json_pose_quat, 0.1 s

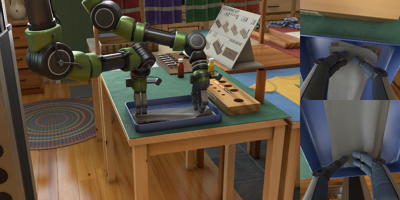R 365 63 826, -1 -2 -100, 11 -99 2, 12, tips 0 -15 145, 12 14 147, -12 14 147. L 596 63 824, 0 2 -100, 12 -99 -2, 12, tips 0 15 145, 12 -14 147, -12 -14 146. Base. Camera 255 -1268 1389, 10 93 -36, 99 -12 -3
{"right": {"position": [0.365, 0.063, 0.826], "rotation": [0.011, 0.998, 0.056, -0.004], "gripper": 0.012, "thumb": [0.000, -0.015, 0.145], "index": [0.012, 0.014, 0.147], "middle": [-0.012, 0.014, 0.147]}, "left": {"position": [0.596, 0.063, 0.824], "rotation": [0.012, -0.998, -0.060, 0.001], "gripper": 0.012, "thumb": [0.000, 0.015, 0.145], "index": [0.012, -0.014, 0.147], "middle": [-0.012, -0.014, 0.146]}, "base": [0.000, 0.000, 0.000]}

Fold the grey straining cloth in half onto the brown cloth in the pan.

{"right": {"position": [0.366, 0.066, 0.825], "gripper": 0.013, "thumb": [0.000, -0.016, 0.146]}, "left": {"position": [0.596, 0.060, 0.824], "rotation": [0.011, -0.998, -0.059, 0.001], "gripper": 0.013, "thumb": [0.000, 0.016, 0.146], "middle": [-0.012, -0.013, 0.146]}}
